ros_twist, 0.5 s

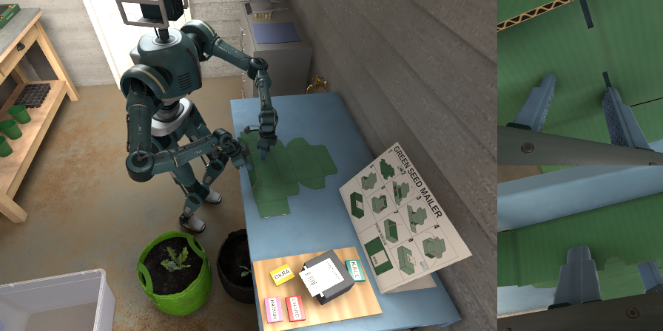R 465 -196 61, 43 25 -87, -51 86 0, 0. L 490 -57 15, 1 0 -100, 1 100 0, 50. Base. Camera 749 -925 975, -24 61 -76, 93 37 0

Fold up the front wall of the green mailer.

right_twist: {linear: {x: -0.067, y: -0.111, z: -0.015}, angular: {x: -0.05, y: 0.14, z: 0.83}}
right_gripper: {position: 0.016}
left_twist: {linear: {x: 0.000, y: 0.000, z: 0.000}, angular: {x: 0.00, y: 0.00, z: 0.00}}
left_gripper: {position: 0.050}
cmd_vel: {linear: {x: 0.000, y: 0.000}, angular: {z: 0.000}}
